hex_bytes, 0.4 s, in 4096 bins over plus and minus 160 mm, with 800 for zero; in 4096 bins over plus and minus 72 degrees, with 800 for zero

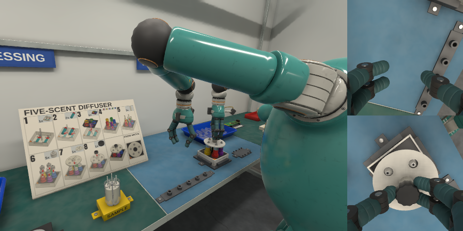R 211 309 747, 1 100 -6, 9 -6 -99, 19, tips 0 -18 145, 12 18 146, -12 19 146. L 47 305 652, 0 100 1, 81 0 -59, 39, tips 0 29 145, 12 -28 146, -12 -28 146. Base. Camera 436, 1 28 96, 100 -5 0

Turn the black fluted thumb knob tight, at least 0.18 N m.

8138098047F67C3BFCF6E800800800800800800800800800800800800800800800B0B800800800800800800800800800800800800
